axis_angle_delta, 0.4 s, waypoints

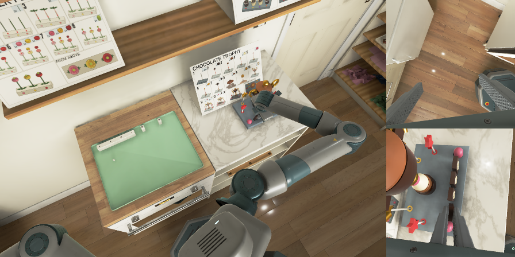R 171 -720 950, 1 -31 -95, -83 53 -18, 11. L 560 554 1072, 0 0 -100, 0 -100 0, 128. Base. Camera 119 8 2063, 25 -38 -89, -85 -52 -2

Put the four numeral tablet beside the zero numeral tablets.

right position: -0.1 0.3 -0.3; rotation: 0.83 0.56 -0.04 0.3; gripper: 0.8
left position: 0.0 0.0 0.0; rotation: -0.72 -0.69 0.07 0.1
base: 0.0 0.0 0.0
